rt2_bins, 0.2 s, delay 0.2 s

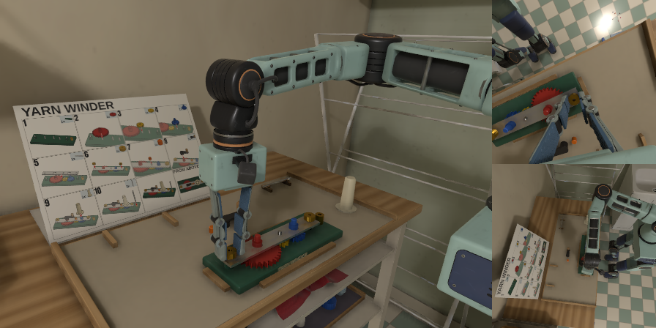R 400 255 76, 0 0 -100, 16 99 0, 24. Base. Camera -2 589 416, 70 -63 -34, -66 -75 4

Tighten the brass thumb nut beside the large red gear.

0 128 128 128 127 127 37 229 128 128 128
